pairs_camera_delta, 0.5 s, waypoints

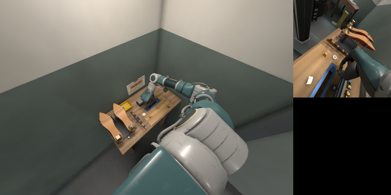R 8 50 803, 0 57 82, -68 60 -42, 4, tips 15 33 124, 16 59 125, 6 45 63, -10 42 56, -22 42 51. Base. Head -42 55. Camera 1581, 0 -57 -82

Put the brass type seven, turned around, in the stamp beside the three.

position x=-20 y=-27 z=+18 rotation rx=+0.8 ry=+24.2 rz=+34.7 grip=-4 thumb thumb_x=+1 thumb_y=+11 thumb_z=-3 index index_x=+2 index_y=-10 index_z=-3 middle middle_x=+0 middle_y=+0 middle_z=+0 ring ring_x=+0 ring_y=+0 ring_z=+0 little little_x=+0 little_y=+0 little_z=+0 | base forward=+0 left=+0 turn_left=+0.0
